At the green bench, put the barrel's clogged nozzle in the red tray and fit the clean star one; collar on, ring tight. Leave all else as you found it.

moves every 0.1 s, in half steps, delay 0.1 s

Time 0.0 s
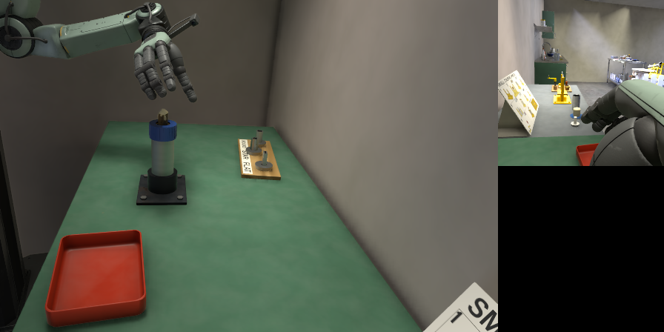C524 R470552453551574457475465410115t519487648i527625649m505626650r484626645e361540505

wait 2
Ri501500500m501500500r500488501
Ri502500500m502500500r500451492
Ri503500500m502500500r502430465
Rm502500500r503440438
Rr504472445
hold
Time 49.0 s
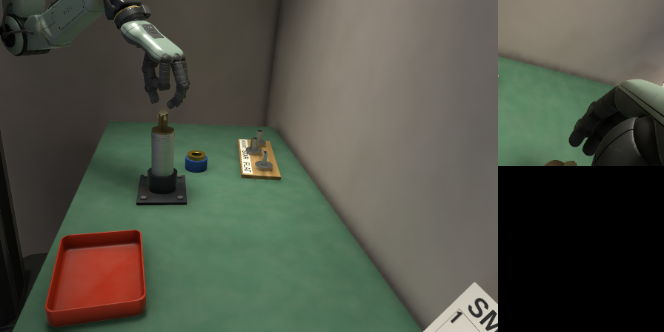C524 R459562462502600499590497456032t520530649i531580650m508582650r487548580e361540511

R498558498t500505500i500494500m500494500
R500542500t500505500i500493500m500495500
R500522500t500505500i500493500m500494500
R500508500t500505500i500499500m500494500
Rt500505500i499500499m500494500
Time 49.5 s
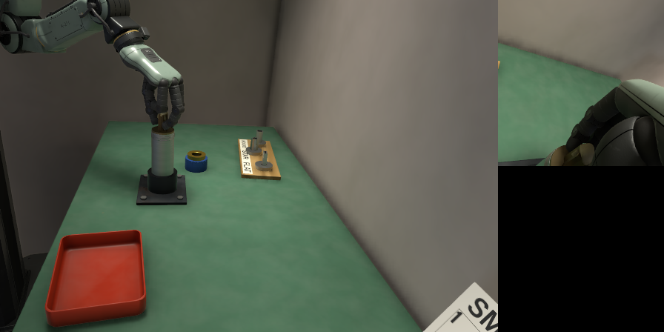C524 R459572461502600499590497456016t520538649i531573651m508573650r487548580e357539513

R498502500t499500500m500497500
Rt500506498i499492498m500497498r500500499
Rt501514495i499487497m500493496r500500497
Rt502521493i498485496m500490495r500500496
hold
Rm499491496r500500496
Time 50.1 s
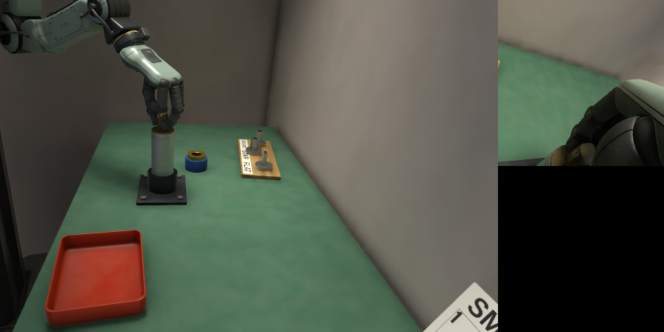C524 R459572461502600499590497456012t519540648i532571650m508571650r487548576e357539513

hold
R498498500t503519494r500500497
R498496500r500501497
R500494498
R500490498r500501497
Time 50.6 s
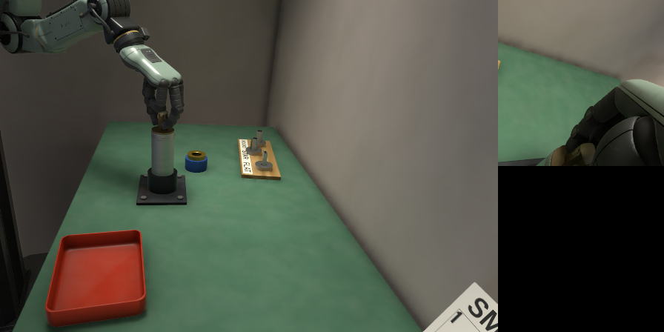C524 R459572462502600499590497456012t519540648i532571651m508572650r487549571e357539513

R498486500
R498484500r500501498
R500482500
R502474500t503520493r500502498
R500470500
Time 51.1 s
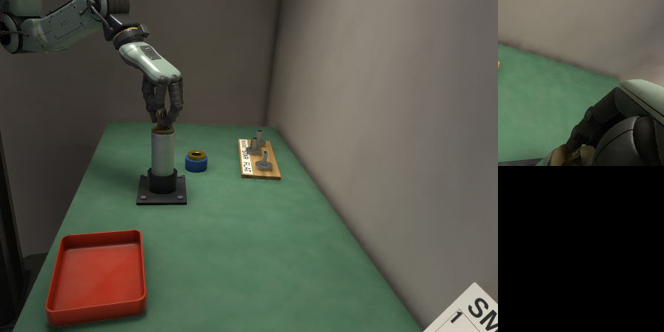C524 R459570461502600499590497456012t520539649i531570650m508571649r487550569e358540513

R498480500
R500492500
hold
hold
R497496484500504498500
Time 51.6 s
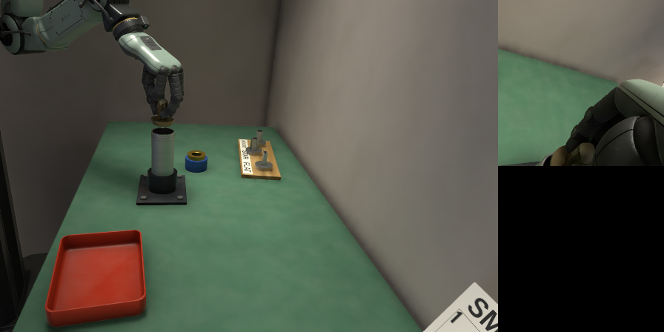C524 R459566461502600499590497456011t520540648i531571651m508570649r487552567e359540512

R494492464497508497500t501518494i498489496m500493497
R492498438495512495500t501516495m500494497
R489508414492514492500t501515495i498490496
R487514403492516490500i498490497m500495498
R484518401492518492500t501514496
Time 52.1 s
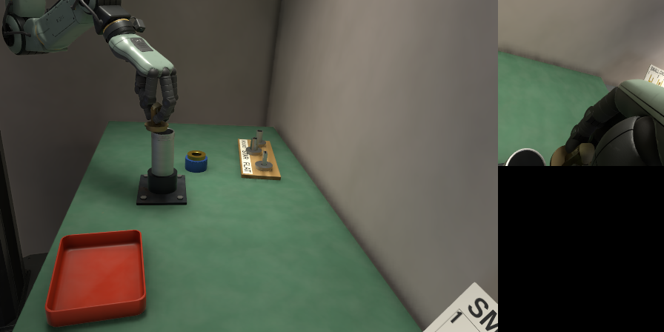C524 R457566448506600495585492448012t520540648i532570650m508570649r487552567e362540513

R486520401490520492500i498491497
R486522399488520490500
R486526401490520490500
R487526403490520490500
R487530403490518490500
